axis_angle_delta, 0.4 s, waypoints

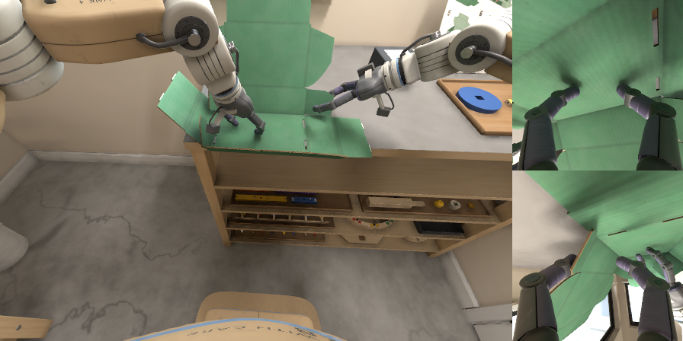R 603 -141 58, 30 71 -64, -88 46 9, 51, tips 0 -34 146, 0 33 147. L 541 57 18, 38 -18 -91, 44 90 0, 50, tips 0 34 146, 0 -32 146. Base. Head 3 52. Camera 108 3 390, 61 4 -79, 6 -100 0

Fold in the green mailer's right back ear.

right position: -2.5 2.6 1.2; rotation: -0.44 -0.85 0.27 15.1; gripper: 4.9; thumb: 0.0 0.2 0.0; index: 0.0 0.0 0.0
left position: -0.1 0.2 -0.9; rotation: 0.04 0.69 -0.72 0.8; gripper: 4.9; thumb: 0.0 -0.1 0.0; index: 0.0 -0.1 0.2
base: 0.0 0.0 0.0
